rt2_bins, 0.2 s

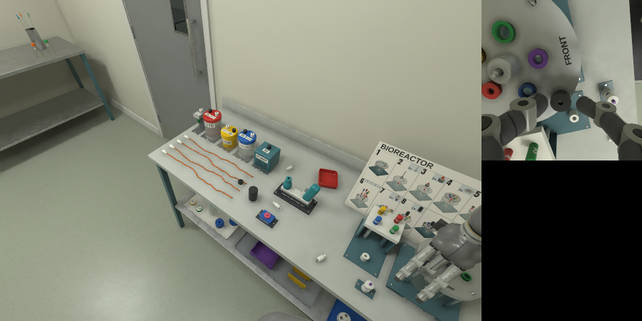R 429 -278 177, 0 0 -100, -76 65 0, 33, tips 0 -29 175, 30 125 157, 0 28 178, -30 125 157. Base. Camera 17 178 878, 67 20 -71, 28 -96 0

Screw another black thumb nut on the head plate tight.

0 128 128 127 128 128 158 197 128 128 129 128 128 128 128 128 128 128 128 128 128 128 128
